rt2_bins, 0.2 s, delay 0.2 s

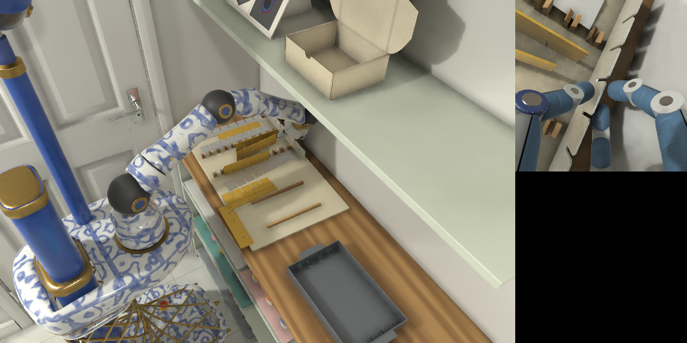R 713 108 53, 20 58 -79, 98 -16 13, 16, tips 0 -16 146, 14 8 147, -14 8 146. Base. Camera -113 -831 1126, 41 56 -72, 80 -60 -1

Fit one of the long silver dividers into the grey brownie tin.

0 128 128 128 128 128 128 232 128 130 128 125 128 128 130 127 128 128 128 128
